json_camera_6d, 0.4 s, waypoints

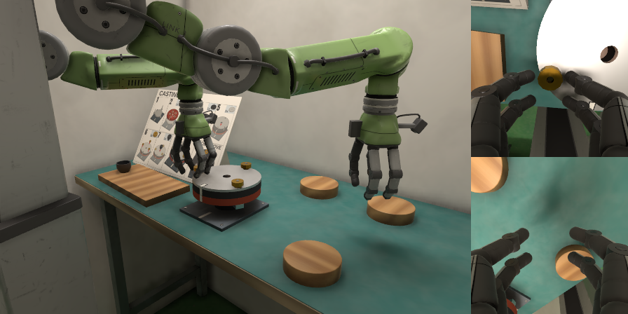R 272 58 678, 2 95 30, 3 30 -95, 49, tips 18 -33 147, 18 33 146, -18 33 147, -18 -32 147. L -108 32 886, 1 95 30, 78 18 -60, 36, tips 19 26 146, 18 -26 147, -18 -26 146, -18 26 147. Base. Camera 406, -2 -95 -30
{"right": {"position": [0.272, 0.058, 0.678], "rotation": [0.999, -0.026, 0.025, 0.032, 0.303, -0.952], "gripper": 0.049, "thumb": [0.018, -0.033, 0.147], "index": [0.018, 0.033, 0.146], "middle": [-0.018, 0.033, 0.147], "ring": [-0.018, -0.032, 0.147]}, "left": {"position": [-0.108, 0.032, 0.886], "rotation": [0.629, -0.243, 0.738, 0.777, 0.180, -0.603], "gripper": 0.036, "thumb": [0.019, 0.026, 0.146], "index": [0.018, -0.026, 0.147], "middle": [-0.018, -0.026, 0.146], "ring": [-0.018, 0.026, 0.147]}, "base": [0.000, 0.000, 0.000]}

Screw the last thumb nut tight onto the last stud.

{"right": {"position": [0.273, 0.058, 0.678], "rotation": [0.999, -0.026, 0.025, 0.032, 0.303, -0.953], "gripper": 0.050, "thumb": [0.018, -0.033, 0.147], "index": [0.018, 0.033, 0.146], "middle": [-0.018, 0.033, 0.147], "ring": [-0.018, -0.033, 0.147]}, "left": {"position": [-0.105, 0.032, 0.884], "rotation": [0.456, -0.273, 0.847, 0.890, 0.127, -0.438], "gripper": 0.036, "thumb": [0.019, 0.027, 0.146], "index": [0.018, -0.026, 0.147], "middle": [-0.018, -0.025, 0.146], "ring": [-0.018, 0.026, 0.146]}, "base": [0.000, 0.000, 0.000]}
